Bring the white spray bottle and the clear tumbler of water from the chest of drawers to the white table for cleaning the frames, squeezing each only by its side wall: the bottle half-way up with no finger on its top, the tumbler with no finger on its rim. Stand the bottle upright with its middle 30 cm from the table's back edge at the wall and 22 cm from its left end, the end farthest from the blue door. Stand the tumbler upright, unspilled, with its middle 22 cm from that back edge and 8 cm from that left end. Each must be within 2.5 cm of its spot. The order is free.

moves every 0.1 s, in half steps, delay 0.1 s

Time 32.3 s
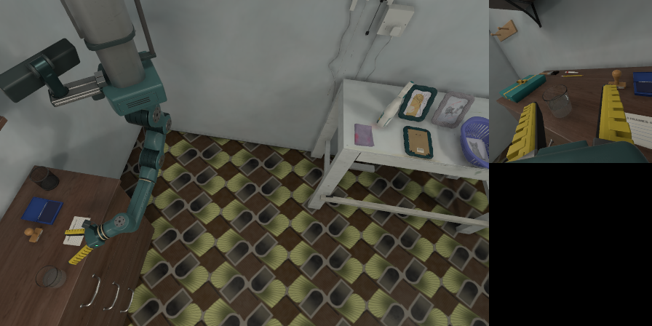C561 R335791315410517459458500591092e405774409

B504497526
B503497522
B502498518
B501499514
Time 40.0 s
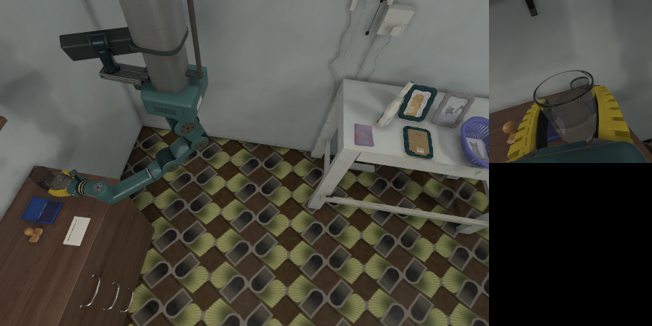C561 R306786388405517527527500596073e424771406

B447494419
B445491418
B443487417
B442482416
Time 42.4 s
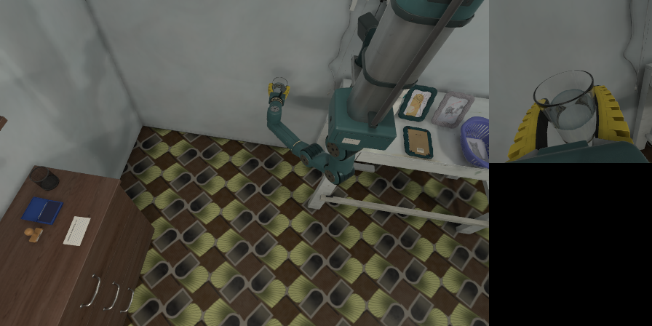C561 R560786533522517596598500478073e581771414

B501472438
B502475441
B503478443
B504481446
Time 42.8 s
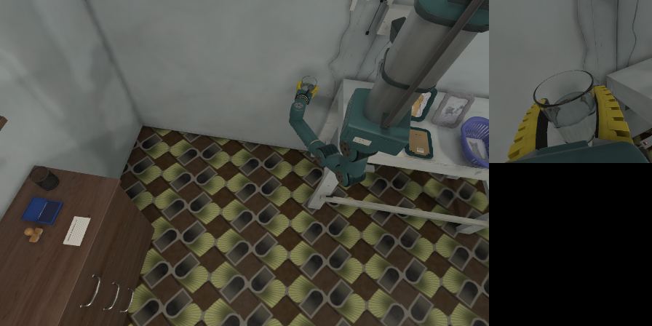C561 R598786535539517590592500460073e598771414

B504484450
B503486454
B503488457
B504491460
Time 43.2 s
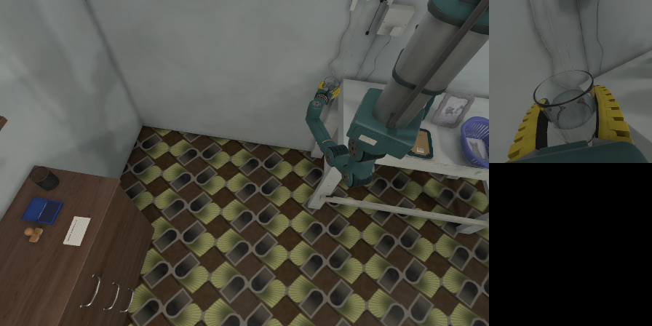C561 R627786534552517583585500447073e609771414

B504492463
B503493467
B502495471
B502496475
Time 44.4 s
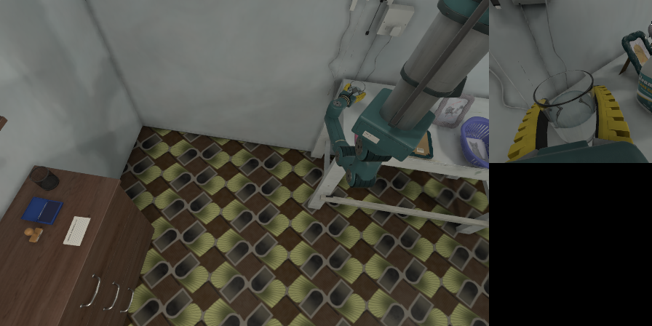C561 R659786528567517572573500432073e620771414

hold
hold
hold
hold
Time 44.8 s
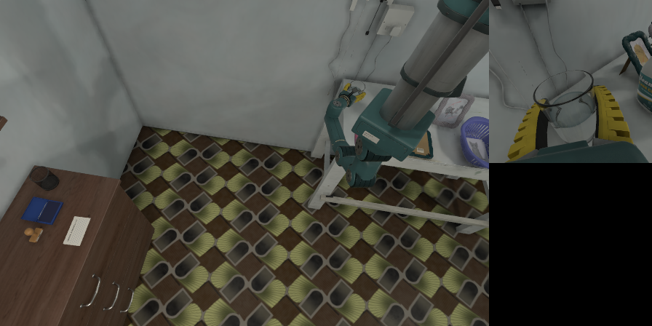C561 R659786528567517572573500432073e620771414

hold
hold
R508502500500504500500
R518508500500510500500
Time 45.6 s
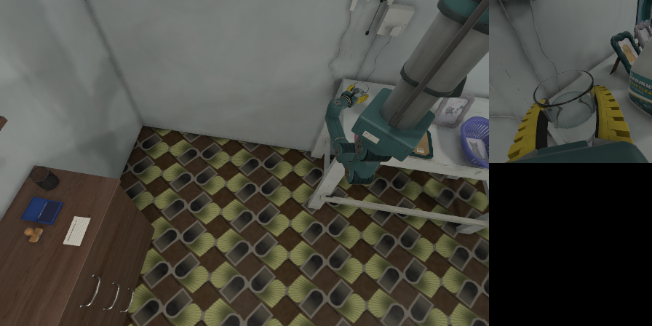C561 R666790528575517564564500424073e621771418

R533528500500516500500
R527532498500514500500
R521534499500512502500
R516534500500508502500
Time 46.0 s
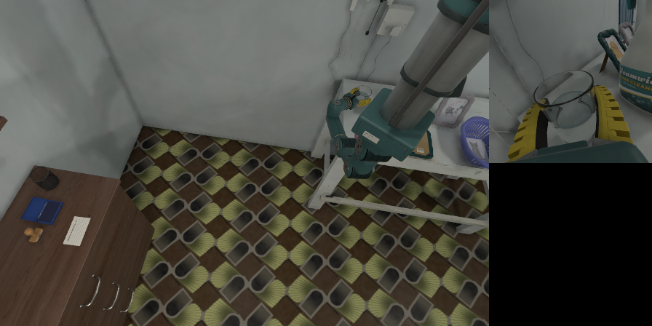C561 R672796528582517554555500416073e622771425

R510532500500506500500
R504528501
R501522502
R502518500
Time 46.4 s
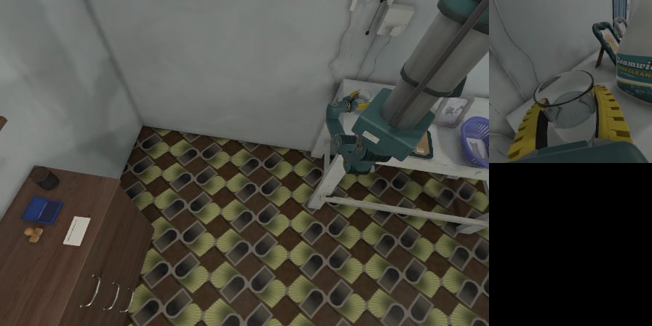C561 R674803528584517551552500414073e623771429

R500514500
R498510500
hold
hold
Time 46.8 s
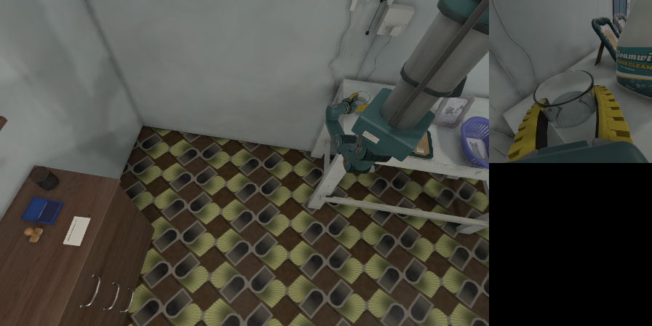C561 R675806528584517551552500414073e623772430

R500500500
hold
hold
R500502500500500500515
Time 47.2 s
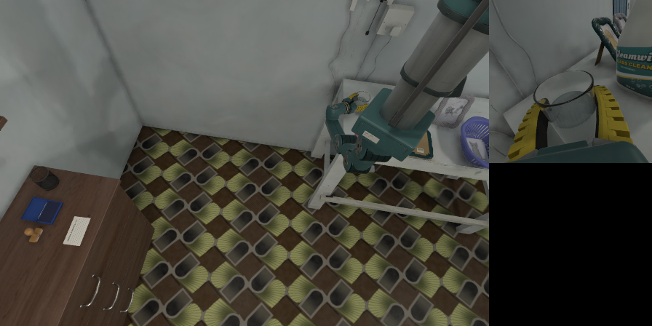C561 R675806528584517551552500414073e623772430

hold
hold
hold
R493498496
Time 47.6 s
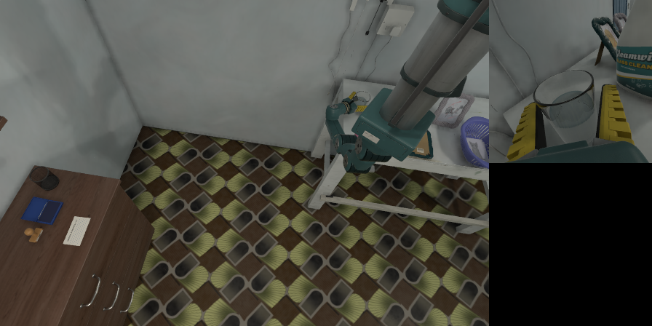C561 R674806528584517551552500414092e623772430

R477496486
R459494473
R447490466
R435480461
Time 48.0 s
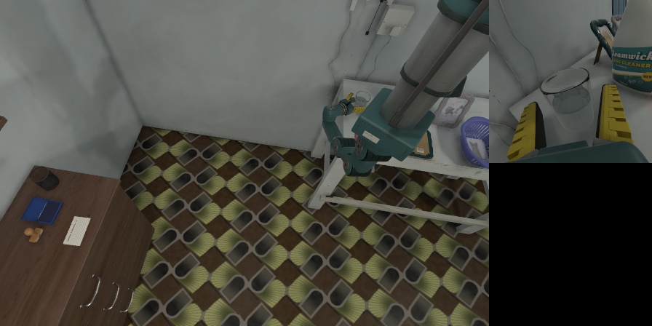C561 R668805524584517551552500415092e621773426

R427470455
R427462453
R432454459
R446454468
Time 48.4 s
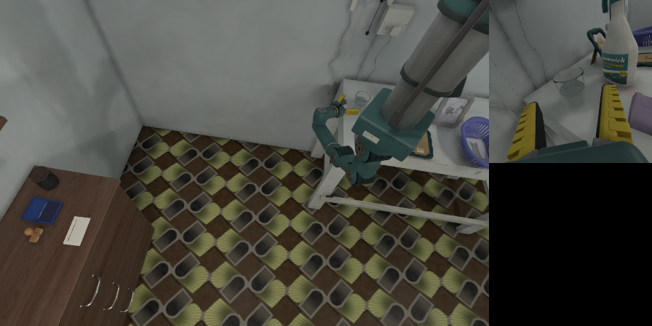C561 R652798515584517552552500415092e616774415

R461464476
R477478486
R489490495
R498498500
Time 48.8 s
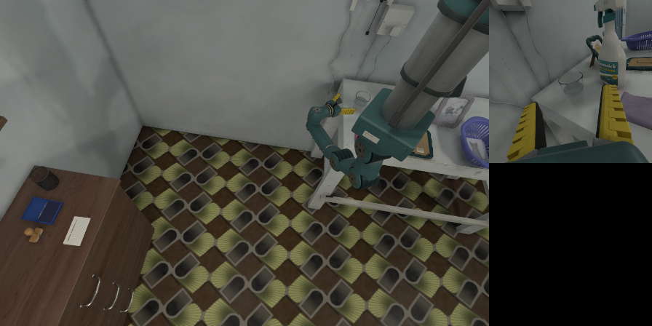C561 R645791510584517551552500415092e615774410

hold
hold
hold
hold
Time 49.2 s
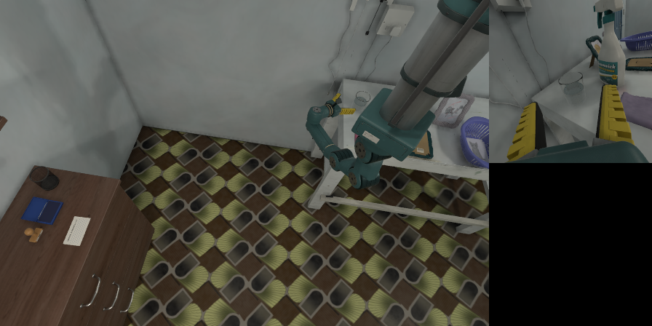C561 R645791510584517551552500414092e615773410

hold
hold
hold
hold
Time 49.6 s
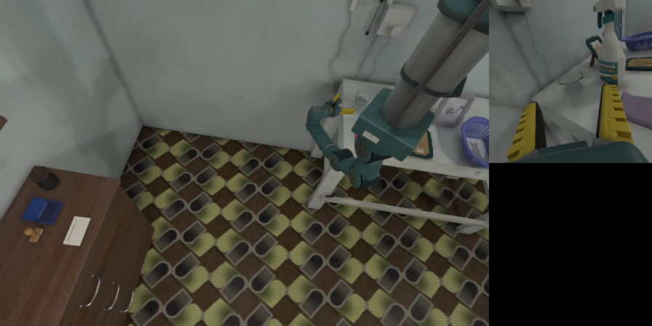C561 R645791510584517551552500414092e615773410

hold
hold
hold
hold
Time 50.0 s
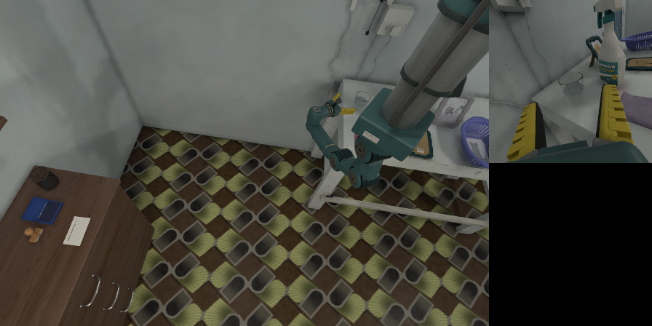C561 R645791510584517551552500414092e615773410

hold
hold
hold
hold
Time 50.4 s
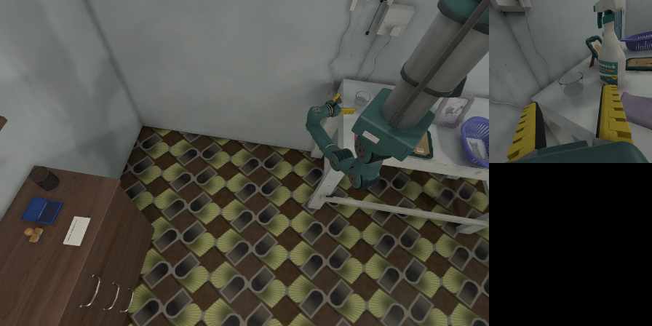C561 R645791510584517551552500414092e615773410

done
